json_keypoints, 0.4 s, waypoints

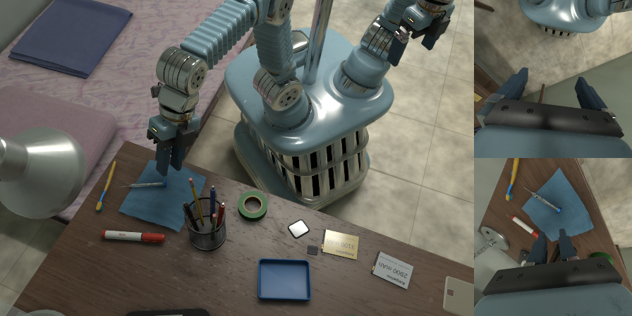R 268 -627 97, 21 -35 -91, -16 91 -38, 26. L 312 -26 176, 0 0 -100, 0 100 0, 94. Camera 754 -735 878, -47 26 -84, 50 87 0
{"right": {"points": [243.0, -585.0, 206.2, 271.6, -647.9, 105.4, 264.2, -605.9, 87.6]}, "left": {"points": [312.0, -26.4, 296.1, 311.8, 30.8, 176.2, 311.8, -83.2, 176.1]}}

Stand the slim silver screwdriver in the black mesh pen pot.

{"right": {"points": [279.6, -561.6, 196.9, 280.9, -635.9, 99.8, 257.8, -599.6, 82.8]}, "left": {"points": [311.9, -26.3, 296.2, 311.8, 30.7, 176.2, 311.8, -83.3, 176.2]}}
